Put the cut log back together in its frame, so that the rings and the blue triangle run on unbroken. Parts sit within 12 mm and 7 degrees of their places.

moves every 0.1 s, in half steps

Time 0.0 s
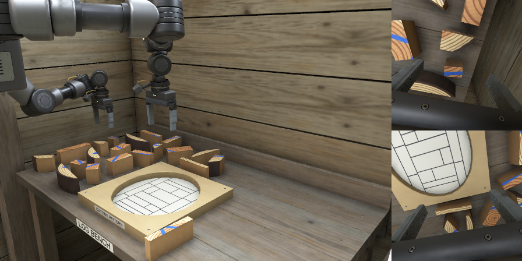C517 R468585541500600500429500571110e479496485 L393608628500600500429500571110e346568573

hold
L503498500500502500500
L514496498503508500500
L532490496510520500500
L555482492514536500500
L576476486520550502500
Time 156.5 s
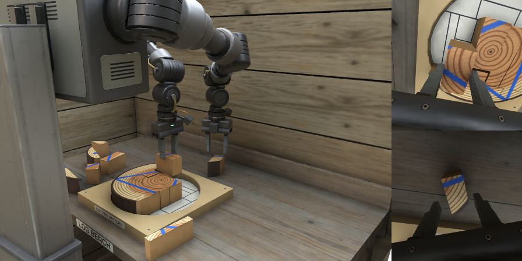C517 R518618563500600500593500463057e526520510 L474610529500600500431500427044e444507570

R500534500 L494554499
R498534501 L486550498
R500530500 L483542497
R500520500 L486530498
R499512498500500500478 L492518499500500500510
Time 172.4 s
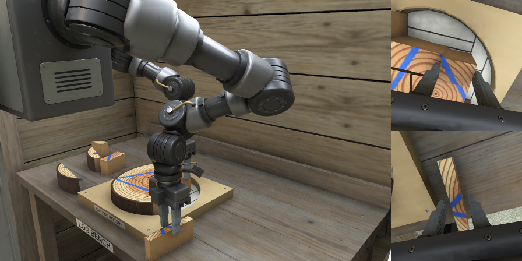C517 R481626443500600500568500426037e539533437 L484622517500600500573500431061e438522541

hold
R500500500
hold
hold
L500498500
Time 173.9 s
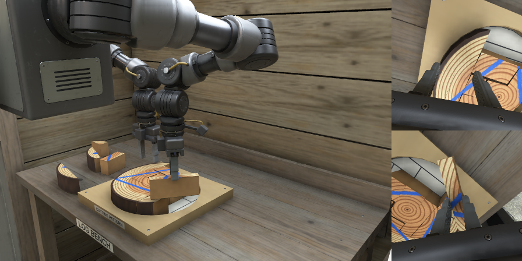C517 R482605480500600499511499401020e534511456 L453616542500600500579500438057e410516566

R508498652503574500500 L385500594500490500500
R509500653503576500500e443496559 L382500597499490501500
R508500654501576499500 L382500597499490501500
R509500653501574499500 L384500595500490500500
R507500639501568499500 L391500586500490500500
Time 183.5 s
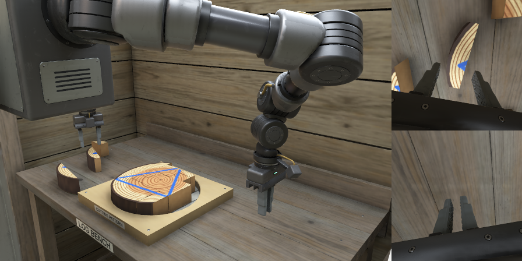C517 R542616445500600500431500428014e556511397 L390616582500600500588500547056e342509575

hold
hold
hold
L499504499500498500500
L499510499
L500524500
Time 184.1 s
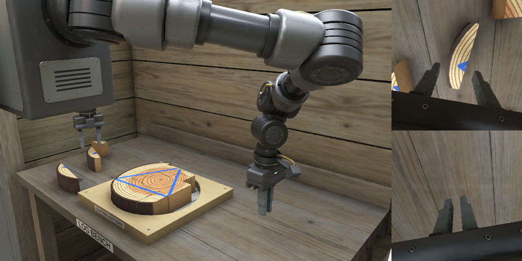C517 R542616445500600500431500428014e556511397 L390617582500600500588500548056e343509575

L500536500
L500544500
L497544500
L500532500
L500520500500500500477
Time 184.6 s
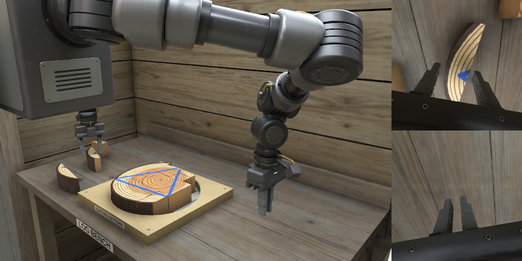C517 R542616445500600500431500428014e556511397 L390626582500600500588500548056e346514575

hold
hold
hold
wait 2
L500498500
L500492500500500500490
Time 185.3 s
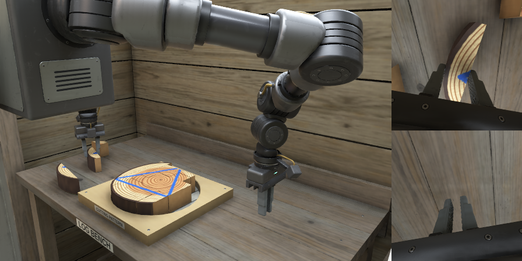C517 R542616445500600500431500428014e556511397 L390627582500600500588501548040e346515575

L501480499500502500500
L513452493500512500500
L530424485500526500500
L563408471500550500500
L593410456500574500500e564456519
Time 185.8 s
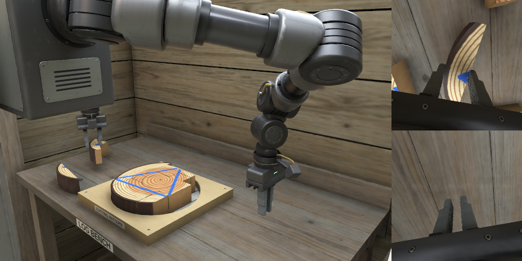C517 R542616445500600500431500428014e556511397 L395614580500600500594500533040e346509576

L618434444500594500500e598466520
L628462440500604500500e625480514
L629484439500608500500e639494504
L631494441500606500500e640498495
L628498440500606500500e639500485
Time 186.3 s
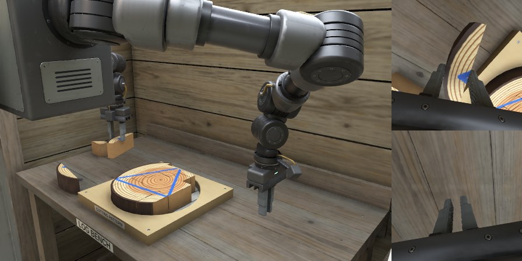C517 R542616445500600500431500428014e556511397 L424605567499600500588501453040e374504579

L629498439499606499500e641496475
L626498439499606499500
L629498439500608500500
L629498439501606499500
L629498439501606499500
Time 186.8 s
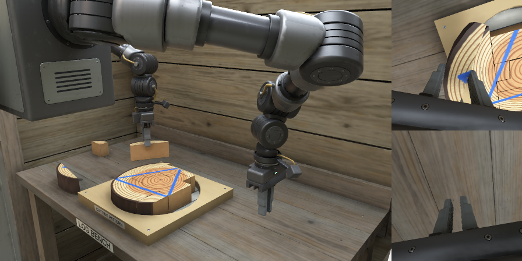C517 R542616445500600500431500428014e556511397 L455605553499600500521500402040e407503570

L626498439499606499500
L625498440499604499500e622484416
L616498446499596499500
L602498454501584499500
L569498468501558499500
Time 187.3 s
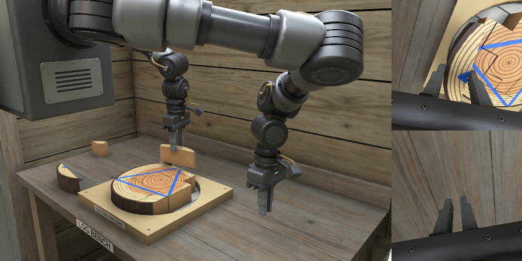C517 R542616445500600500431500428014e556511397 L483606540500600500444500417040e434500551

L539498480501534499500
L513498493500516500500
L503498500499506499500
hold
hold
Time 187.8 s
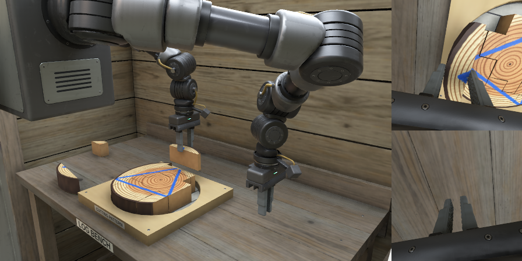C517 R542616445500600500431500428014e556511397 L489605537500600500431500428040e439500547

hold
L500506497
L499514499
L499526499
L497534500
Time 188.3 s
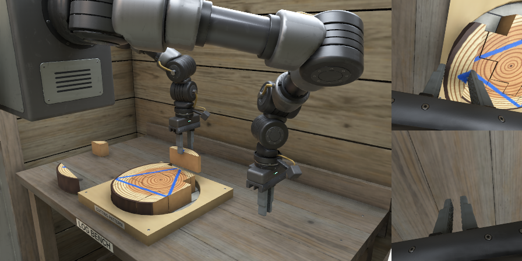C517 R542616445500600500431500428014e556511397 L489608537500600500431500428040e439502546

L492538500
L486538497
L487530498
L487526498
L493524501
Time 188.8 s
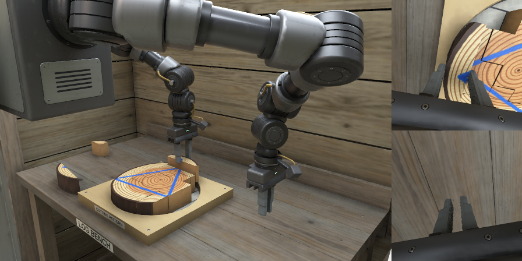C517 R542616445500600500431500428014e556511397 L486616537500600500431500427040e438508546

L496526498
L499524499
L500518500
L501512501
L500510500500500500510
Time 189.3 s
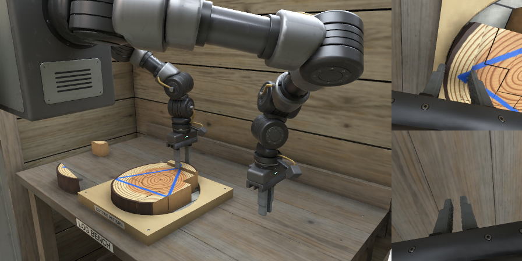C517 R542616445500600500431500428014e556511397 L486621537500600500431500428040e439512544

L499504501500500500505
hold
L499500501
hold
hold
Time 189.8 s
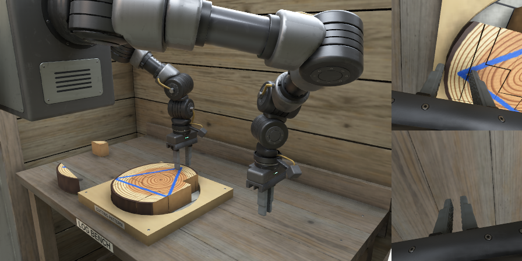C517 R542616445500600500431500428014e556511397 L486622537500600500431500428045e439513544

L500498500
L499488499500498500500
L494478503500496500500
L480468516500482500500
L461468534500464500512
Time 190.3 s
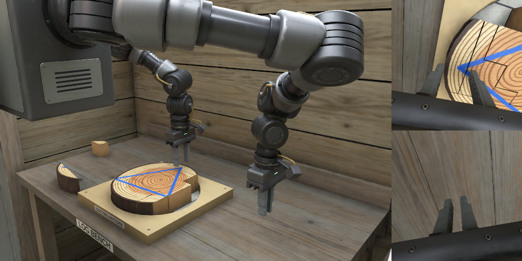C517 R542616445500600500431500428014e556511397 L484618539500600500436500423045e437510546

L434476559500438500500
L411490578500420500500
L395498590500406500500
L391500594500400500500
L389500593499398501500
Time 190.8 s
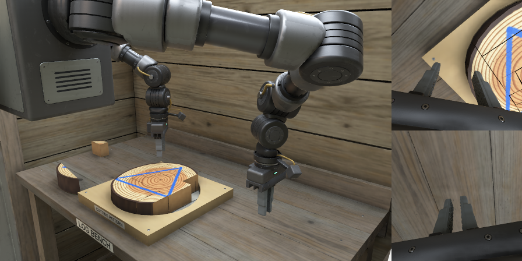C517 R542616445500600500431500428014e556511397 L462616558500600500501500400057e416510564

L389500593499398501500
L389500593500398500500
L389500595500398500500e387502540
L389500595500398500500
L389500595500398500500
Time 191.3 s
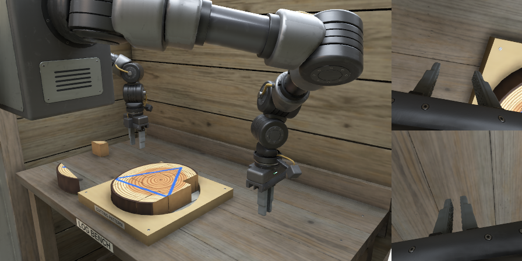C517 R542616445500600500431500428014e556511397 L436616580500600500575500434057e389511576

L389502593500398500500
L391500594500398500500
L391500594500398500500
L391500594501398501500
L391500594501398501500
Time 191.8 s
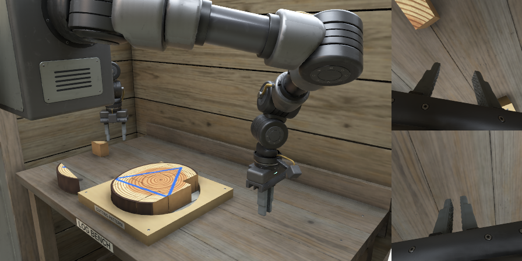C517 R542616445500600500431500428014e556511397 L410616602500600500599500512057e366513578

L392500593500400500500
L401498585500408500500
L413498574500420500500
L442500549500446500500
L467500529500468500500
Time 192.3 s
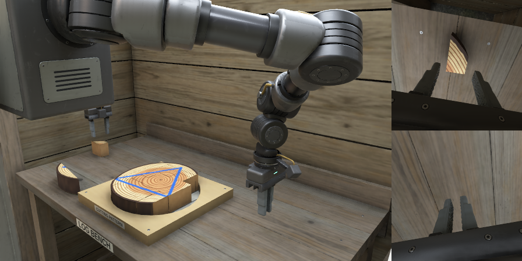C517 R542616445500600500431500428014e556511397 L390616619501600499572500569057e358515577

hold
L497498503501496501500
hold
L500500500
hold
L501502501
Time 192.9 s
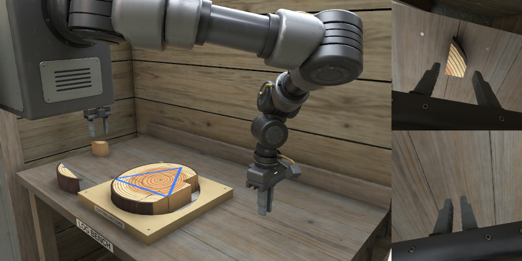C517 R542616445500600500431500428014e556511397 L389616619500600500570500572057e358515577

L501506501
L500516500
L500528500
L500538500
L500542500
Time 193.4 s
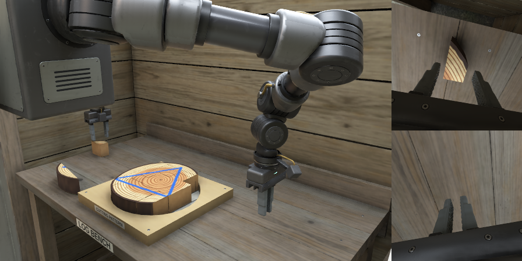C517 R542616445500600500431500428014e556511397 L389621620500600500570500572057e361518576

L500538500
L500526500
L500512500500500500478
L499504499
hold
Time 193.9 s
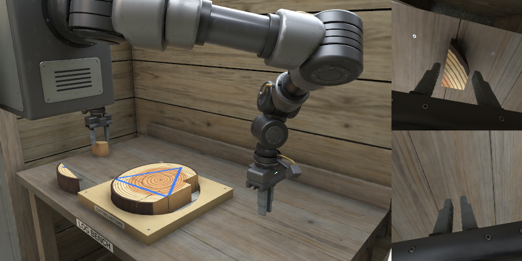C517 R542616445500600500431500428014e556511397 L389626620500600500570500572049e364522575

hold
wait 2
L500496500
L500488500500500500491
L506466495500504500500e480468508
L518438484500508500500
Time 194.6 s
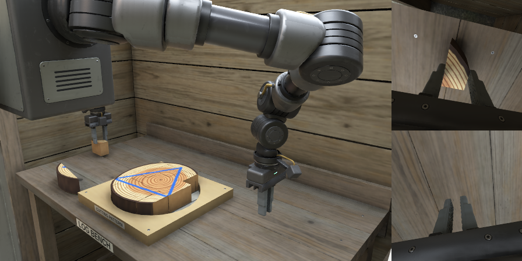C517 R542616445500600500431500428014e556511397 L389624619500600500570500571040e362520576

L538416462500516500500
L563406436500524500500
L583420414500534500500
L597448401500540500500
L602476396499542501500
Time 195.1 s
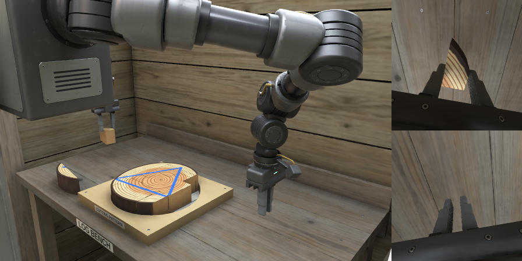C517 R542616445500600500431500428014e556511397 L404606604500600501584500555040e357509578

L605492393497542500500e561502503
L607498394497542500500e575502501
L604500394499544499500e584504498
L602500393500544500500
L604500392500542500500
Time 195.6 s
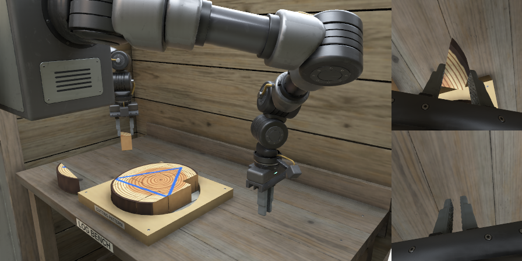C517 R542616445500600500431500428014e556511397 L429605580500600500598500522040e375510578

L604498394500542500500
L605500393499542499500
L604500394499542499500e619502466
L604500392500542500500e627484457
L604498394500544500500e629482448
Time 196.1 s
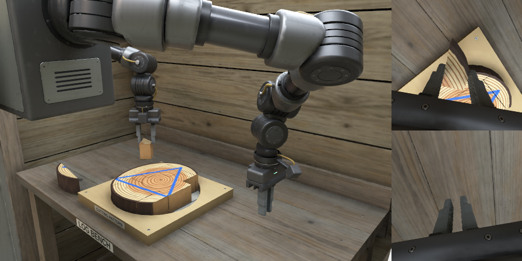C517 R542616445500600500431500428014e556511397 L454605555500600500599500488040e402511571

L602498396500542500500
L602498396500542500500
L604498394500542500500
L604498394499542499500
L602498393499542499500
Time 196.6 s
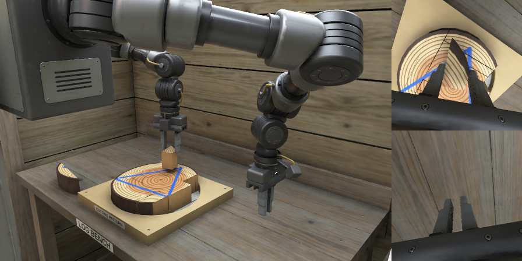C517 R542616445500600500431500428014e556511397 L479605530499600500589501454040e430511554

L597500398500540497500
L589500408501538499500
L567498431501528499500
L542498458500518500500
L519498479
